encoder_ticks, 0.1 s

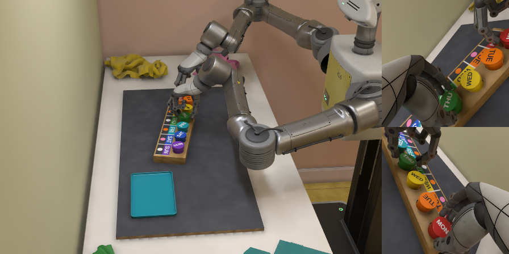R joints 71 77 -67 130 63 -60 53, 603 -227 70, 1 -2 -100, 92 40 0, 40, tips 14 22 134, 26 78 135, 7 78 135, -11 45 65. L joints 75 34 -63 112 49 -82 64, 640 -48 71, 4 0 -100, -90 44 -4, 39, tips 14 -21 134, 26 -77 136, 7 -76 135, -11 -45 65. Torso joints 554. Base. Camera 748 1506 1015, -7 -84 -54, -100 8 0
2857,2928,1280,3528,2765,1361,2655,40,14,22,134,26,78,135,7,78,135,-11,45,65,2907,2433,1337,3324,2605,1110,2771,39,14,-21,134,26,-77,136,7,-76,135,-11,-45,65,554,0,0,2048

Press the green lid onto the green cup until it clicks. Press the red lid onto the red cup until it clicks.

2870,2934,1289,3525,2797,1359,2645,48,13,18,134,26,82,135,7,83,135,-11,44,68,2920,2435,1351,3316,2641,1100,2762,50,13,-16,134,26,-84,136,7,-83,135,-11,-44,68,554,0,0,2048
